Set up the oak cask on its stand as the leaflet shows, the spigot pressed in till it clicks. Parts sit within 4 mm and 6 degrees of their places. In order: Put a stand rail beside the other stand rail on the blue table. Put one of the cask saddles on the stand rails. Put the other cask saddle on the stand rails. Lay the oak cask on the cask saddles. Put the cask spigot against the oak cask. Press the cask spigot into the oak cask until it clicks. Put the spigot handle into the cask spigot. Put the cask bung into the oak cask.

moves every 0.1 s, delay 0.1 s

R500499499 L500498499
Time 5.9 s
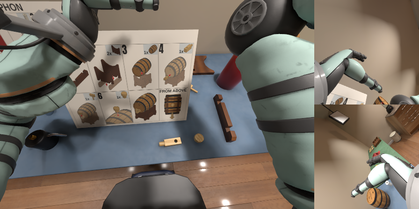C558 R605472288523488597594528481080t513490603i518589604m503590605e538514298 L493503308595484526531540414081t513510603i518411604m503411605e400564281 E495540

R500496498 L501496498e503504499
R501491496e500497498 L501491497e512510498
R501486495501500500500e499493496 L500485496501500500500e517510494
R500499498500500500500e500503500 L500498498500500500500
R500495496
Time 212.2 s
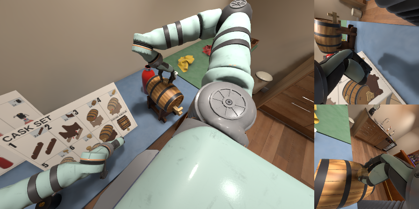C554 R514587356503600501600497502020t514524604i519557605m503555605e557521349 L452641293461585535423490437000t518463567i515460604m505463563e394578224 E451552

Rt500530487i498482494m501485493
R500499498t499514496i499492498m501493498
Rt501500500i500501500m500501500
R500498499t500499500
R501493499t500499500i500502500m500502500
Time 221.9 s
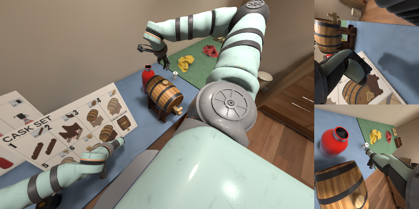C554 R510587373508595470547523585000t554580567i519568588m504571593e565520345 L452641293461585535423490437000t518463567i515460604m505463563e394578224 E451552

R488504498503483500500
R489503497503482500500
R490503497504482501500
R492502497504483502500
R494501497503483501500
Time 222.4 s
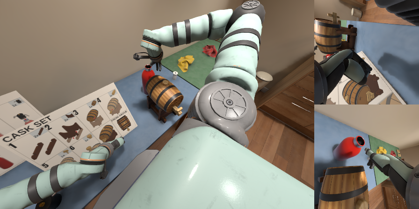C554 R503590373516597481515517597000t554580567i519568588m504571593e564521346 L452641293461585535423490437000t518463567i515460604m505463563e394578224 E451552

R495501498503482501500
R495501498504482502500
R497500497504482503500
R498500497503483503500
R499499497503483503500
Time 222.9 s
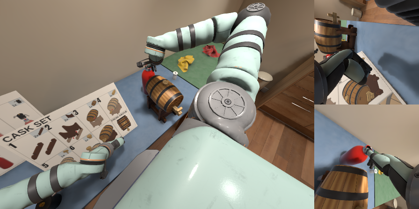C554 R501592373518598493480511597000t554580567i519568588m504571593e568522344 L452641293461585535423490437000t518463567i515460604m505463563e394578224 E451552

R500499498503483503500
R501504498502487502500
R501512497501492501500
R501519498501496501500
R500523498
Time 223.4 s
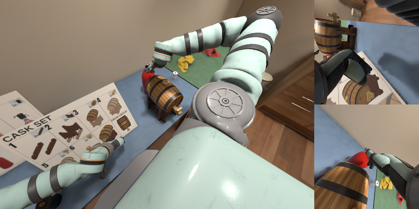C554 R500595372515599501455505589000t554580567i519568588m504571593e573522341 L451641293461585535423490437000t518463567i515460604m505463563e393578224 E451552

R501521496
R503515494
R505508493
R505502492
R504498493
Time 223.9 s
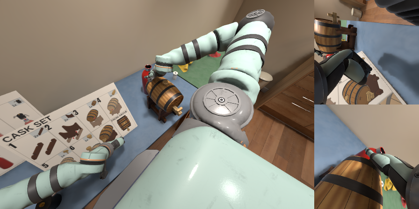C554 R501605371514599502454505589000t554580567i519568588m504571593e572524343 L452641293461585535423490437000t518463567i515460604m505463563e394578224 E451552

R503498495
R503498496m500499500
R503498496
hold
hold
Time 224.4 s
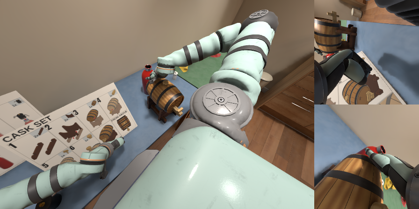C554 R503605369514599502454505589000t554580567i519568588m504571594e573524342 L451641293461585535423490437000t518463567i515460604m505463563e394578224 E451552

R499498500i501499500
R498497501i501498500
R497497502
R497498502i500499500
R498499501
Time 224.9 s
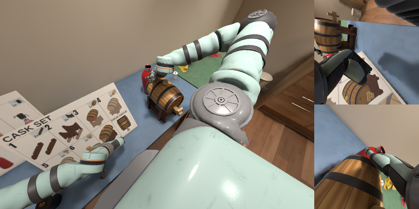C554 R502605370514599502454505589000t554580567i520567588m504571593e572524342 L451641293461585535423490437000t518463567i515460604m505463563e393578224 E451552

Ri500501500
hold
hold
R498496502
R496493504
R497484503
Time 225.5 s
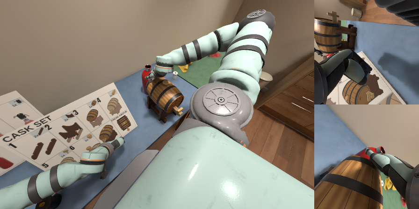C554 R501605371514599502454505589000t554580567i520568588m504571593e572524343 L451641293461585535423490437000t518463567i515460604m505463563e393578224 E451552

R499473501
R502466500
R507465503
R519473514
R530482525
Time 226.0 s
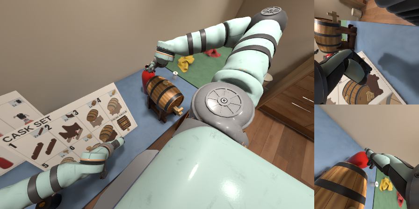C554 R502591373514599502454504589000t554580567i520568588m504571593e577522338 L452641293461585535423490437000t518463567i515460604m505463563e394578224 E451552

R535487530e520503482
R535490529e517505485
R528492522
R519492515
R510495507
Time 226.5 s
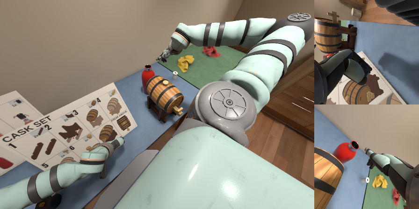C554 R519585387513599502454505589000t554580567i520568588m504571593e586523329 L451641293461585535423490437000t518463567i515460604m505463563e393578224 E451552

hold
hold
hold
hold
hold
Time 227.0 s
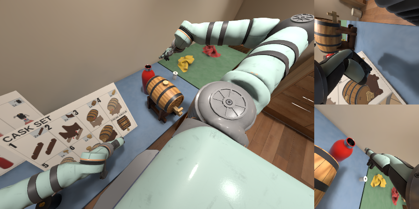C554 R521584390514599502454505589000t554580567i520568588m504571593e587523329 L451641293461585535423490437000t518463567i515460604m505463563e393578224 E451552

hold
hold
hold
hold
hold
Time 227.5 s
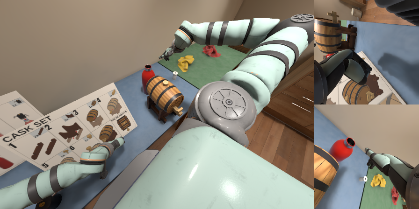C554 R521584390514599502454505589000t554580567i520568588m504571593e587523329 L451641293461585535423490437000t518463567i515460604m505463563e393578224 E451552

done
